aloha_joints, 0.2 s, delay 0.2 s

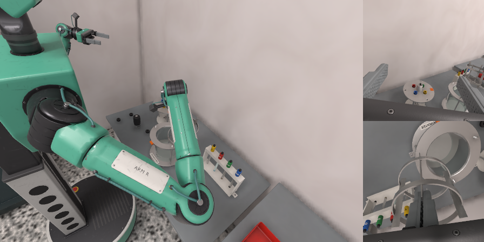R joints 58 51 -52 130 -108 102 -106, 479 -210 355, 21 9 -97, 8 99 11, 1. L joints -15 32 66 135 -68 75 -26, 357 437 522, 80 -59 -7, -59 -80 3, 110. Torso joints 734. Base. Camera 132 -666 895, 47 57 -67, 83 -54 12
[-0.265, 0.560, 1.159, 2.357, -1.187, 1.312, -0.458, 1.00, 1.021, 0.886, -0.912, 2.267, -1.878, 1.787, -1.857, 0.01, 0.734, 0.000, 0.000, 0.000]

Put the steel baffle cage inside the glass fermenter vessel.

[-0.264, 0.564, 1.163, 2.358, -1.184, 1.312, -0.452, 1.00, 1.324, 0.680, -1.266, 2.306, -1.907, 1.789, -1.581, 0.00, 0.732, 0.000, 0.000, 0.000]
